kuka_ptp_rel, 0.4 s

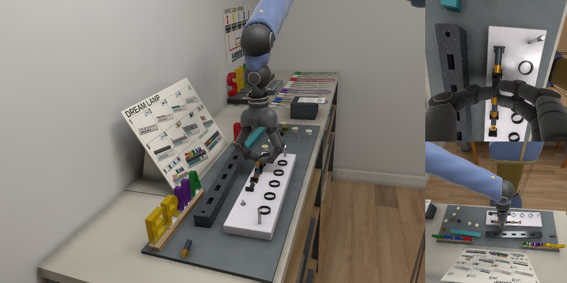R joints 106 26 -121 120 -61 1 -1, 620 -66 923, 0 3 -100, -100 -3 0, 6, tips 0 -16 158, 15 13 160, -15 12 160. Torso joints 752. Base. Camera 372 836 1392, 38 -84 -39, -92 -37 -9

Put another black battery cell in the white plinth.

PTP_REL {A1 -1.56, A2 3.74, A3 0.64, A4 0.83, A5 3.71, A6 -1.08, A7 -2.85}
GRIP(0.0)
